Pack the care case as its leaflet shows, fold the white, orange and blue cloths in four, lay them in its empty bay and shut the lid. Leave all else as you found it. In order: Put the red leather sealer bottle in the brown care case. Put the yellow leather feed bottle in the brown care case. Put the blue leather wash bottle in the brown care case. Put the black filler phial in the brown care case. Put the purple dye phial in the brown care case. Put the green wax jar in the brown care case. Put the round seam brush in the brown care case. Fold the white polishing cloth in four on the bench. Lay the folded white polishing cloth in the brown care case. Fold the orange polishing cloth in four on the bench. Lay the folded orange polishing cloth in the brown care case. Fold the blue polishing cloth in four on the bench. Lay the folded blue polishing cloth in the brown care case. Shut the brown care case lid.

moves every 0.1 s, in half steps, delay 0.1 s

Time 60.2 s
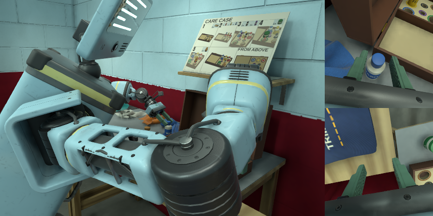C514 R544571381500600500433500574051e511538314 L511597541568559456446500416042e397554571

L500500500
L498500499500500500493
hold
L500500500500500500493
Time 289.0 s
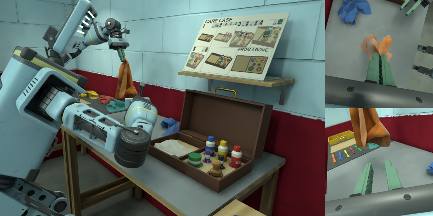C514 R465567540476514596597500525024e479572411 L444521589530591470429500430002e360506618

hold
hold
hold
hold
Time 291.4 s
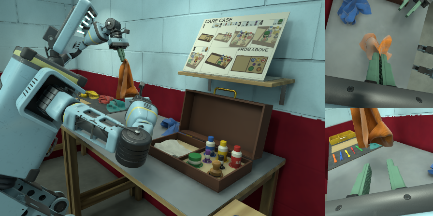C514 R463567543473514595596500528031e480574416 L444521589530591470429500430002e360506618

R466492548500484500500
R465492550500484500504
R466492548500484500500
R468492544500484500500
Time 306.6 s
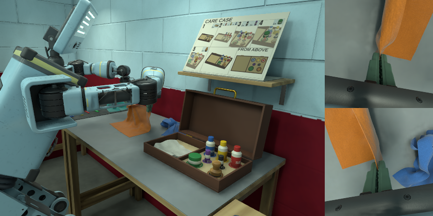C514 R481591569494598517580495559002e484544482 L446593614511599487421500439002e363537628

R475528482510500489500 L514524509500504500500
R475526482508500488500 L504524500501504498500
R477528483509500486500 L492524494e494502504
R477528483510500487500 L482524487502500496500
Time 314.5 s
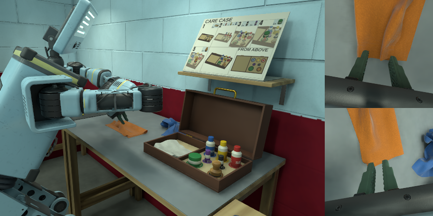C514 R451598548531584545568447551015e489547469 L429609601500600500419500441039e358539630

hold
hold
L502502501499498502497
L501504503
L504506506496496503500
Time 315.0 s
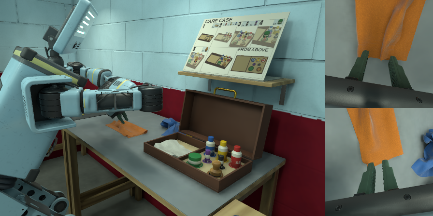C514 R451598548531584545568447550015e489547469 L429609601499600499420499440039e359539630

L505508509496494505500
L506510510495492506500
L506512510495492506500
L506510510495494506491
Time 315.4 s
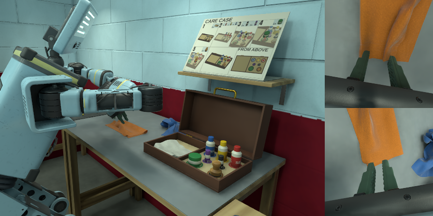C514 R451598548531584545568447550015e489547469 L430611603496600496423494436036e361540629

L506510510495494506500
L506516507497494505491
L504522506498496504500
L501526503499498502496
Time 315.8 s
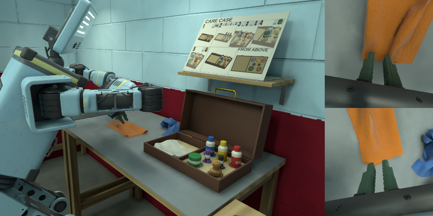C514 R451598548531584545568447550015e489547469 L431614605492599493426489433018e363543629

L501526503e503506499
L500522500
L500514500
hold
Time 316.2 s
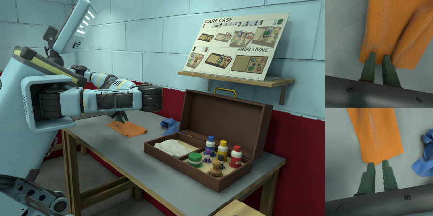C514 R451598548531584545568447551015e489547469 L432618605492599493427489433014e364544628

hold
L497504496501500498506
L495504496502500496513
L494504495502500496500
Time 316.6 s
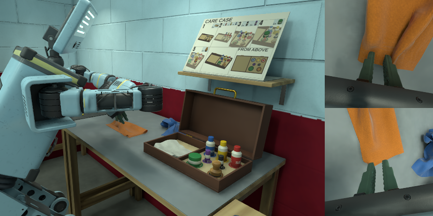C514 R451598548531584545568447550015e489547469 L431618604493600494426491433027e363544629

L493506497504500497508
L492504494
L492504494503500499508
L492504494501500498500
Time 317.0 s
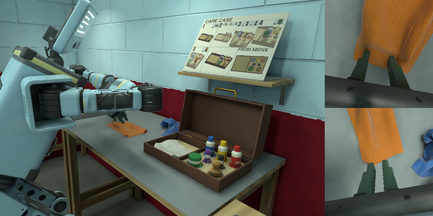C514 R451598548531584545568447550015e489547469 L430618603495600496426494433043e362543629

L492504494501500498508
L490504493
L492504494500500500508
L492504494500500500500
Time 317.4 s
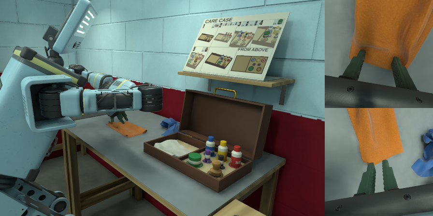C514 R451598548531584545568447550015e489547469 L428618602497600497426496433059e360543630

L492504494500500500508
L490504493
L490504493500500500508
L490504493
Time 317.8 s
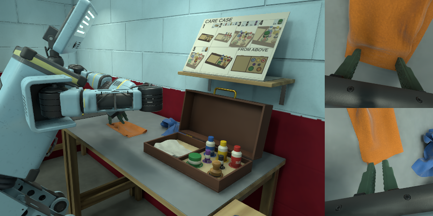C514 R451598548531584545568447550015e489547469 L427618600498600498426497433075e359543630

L494504495
L495504496
hold
L496504498
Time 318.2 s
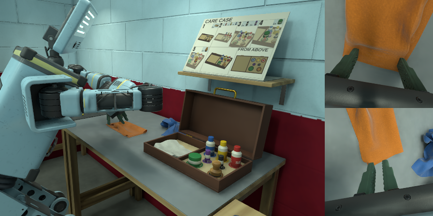C514 R451598548531584545568447550015e489547469 L426618600498600498426497433075e359543630

hold
L496504498500500500508
L495504497
L493502497499500502514
L493502497
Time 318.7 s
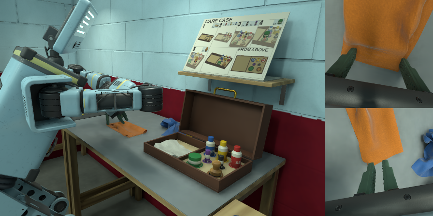C514 R451598548531584545568447550015e489547469 L425618599498600498426497433089e358543630

L492504494500500500508
L490504493
L492502494500498500508
L492502494
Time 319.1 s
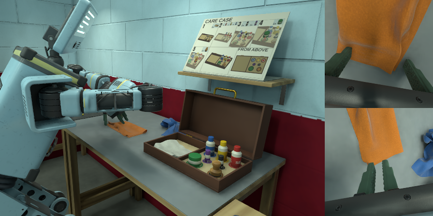C514 R451598548531584545568447551015e489547469 L424618598499600498426498433106e357543631

L492502494499500502500
L494502495
hold
hold
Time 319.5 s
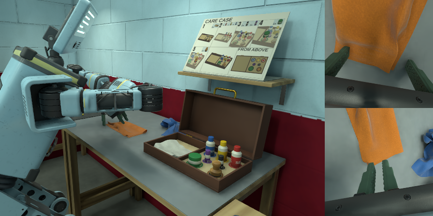C514 R451598548531584545568447550015e489547469 L423618597499600499426498433107e357543631

hold
L497492501499500502496
L496480503499500502491
L494462508e488474501
L489450510498500499491
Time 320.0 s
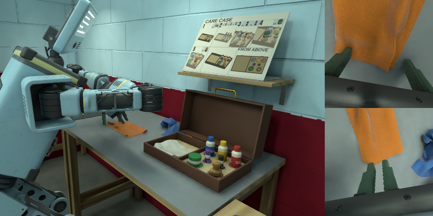C514 R451598548531584545568447551015e489547469 L422616598498600498426497433098e355540631

L489452510493500492500
L489466510486498487494
L488478512484496483500
L486486511483498481496
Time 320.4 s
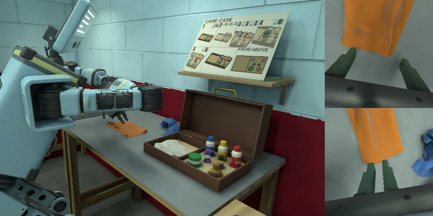C514 R451598548531584545568447551015e489547469 L420607600505600492427498432083e344539633

L487490509481498480500
L489490510481498480496
L488490512483498481500
L486490511483498481496
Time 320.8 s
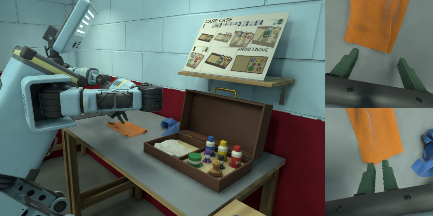C514 R451598548531584545568447551015e489547469 L417604602520596479428500431075e330543634

L487490509481496480500
L489488510481496480496
L488488512483498481500
L486488511483498481497
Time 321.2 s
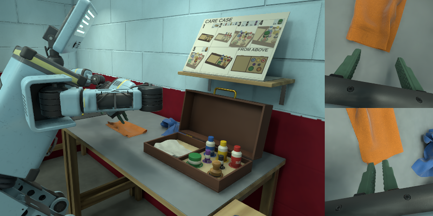C514 R451598548531584545568447551015e489547469 L414602604535588467430501429067e318546632

L486488511481498480500
L486488511481498480496
L488486512481498480500
L487486509482498482496
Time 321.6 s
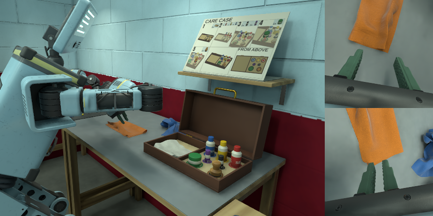C514 R451598548531584545568447551015e489547469 L411599607548576456431502428060e307548629

L486488511482498482500
L486486511481498480496
L485486513481496480500
L485486513483498481496
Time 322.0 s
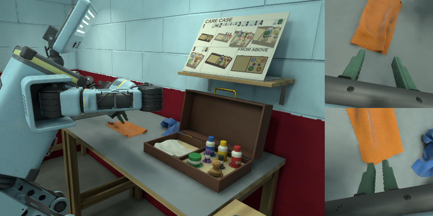C514 R451598548531584545568447551015e489547469 L408596609559562448433501426052e300550626

L485486513483498481500
L486486511481498480496
L486486511481498480500
L485486513483498481497
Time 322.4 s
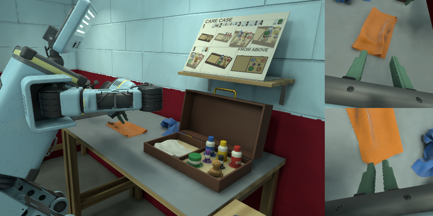C514 R451598548531584545568447551015e489547469 L405593612568545442434501425044e295550624

L485486513482498482500
L485486513484498483500
L489490508486498487500
L493494506491498491500
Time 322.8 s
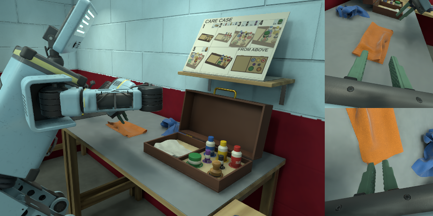C514 R451598548531584545568447551015e489547469 L402590614574528438436500423041e292550623

hold
L499498502
hold
hold
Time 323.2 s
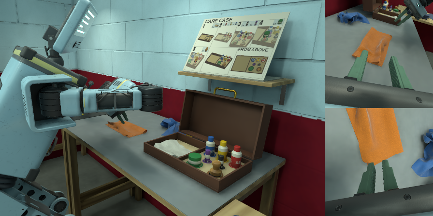C514 R451598548531584545568447550015e489547469 L401589615575524438436500423041e292550622

B500500501
B500500511
B500500528
B500500543
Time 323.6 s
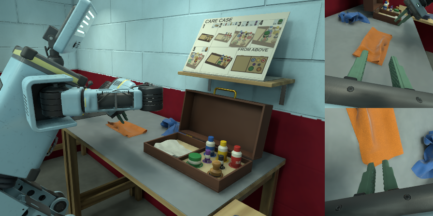C514 R449598552530584546567447553015e489547474 L397589617577524441439500421041e288550620

B500500546
B500500537
B500500519
hold
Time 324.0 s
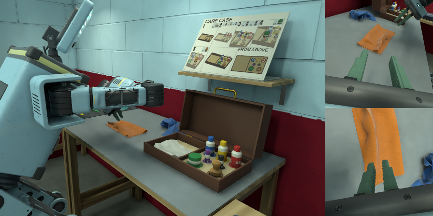C514 R442598561525584549560447560015e490547488 L383589620583524450448500414041e274550612

hold
hold
hold
R499500502499504502500
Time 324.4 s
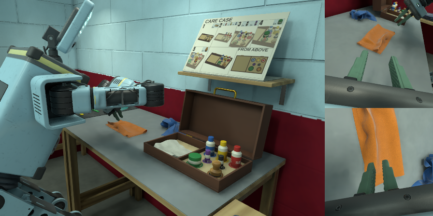C514 R442598561525584549561447560015e490547488 L383589620583524449448500415041e274550612

R499500506498508504503
R498500513497516505500
R497500516498522510500
R496502518497526512500
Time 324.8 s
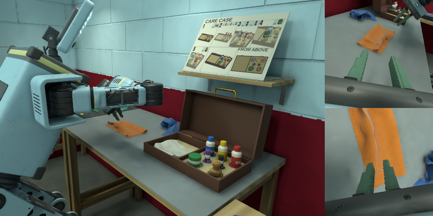C514 R442598563526586545569451553018e489547491 L383589620583524449448500415041e274550612

R496502518497526512503
R495502520497526512500
R495500520497526512500
R497500521497528512500
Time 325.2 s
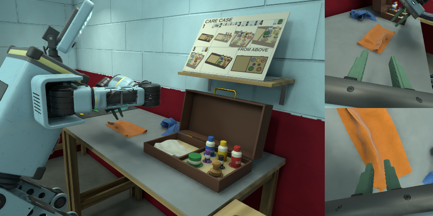C514 R441598567526589537582459540021e486549497 L383589620583524449448500415041e274550612

R497500521497528512504
R496502518496528513500
R495502520496526513500
R495500520497526512500
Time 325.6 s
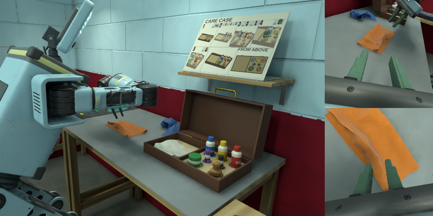C514 R440598572524593529592469522025e482551502 L383589620583524449448500415041e274550612

R495500520495526511504
R495500520497526512500
R495500520497528512500
R495502520497528512500
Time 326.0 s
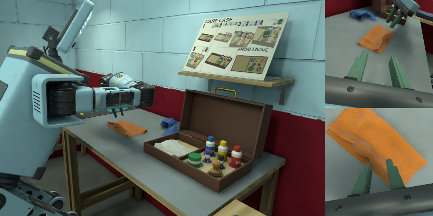C514 R439598576521595521597477504029e479552507 L383589620583524449448500415041e274550612

R492504521497526512503
R492504521498526510500
R491506520496528509500
R490508522496528509500
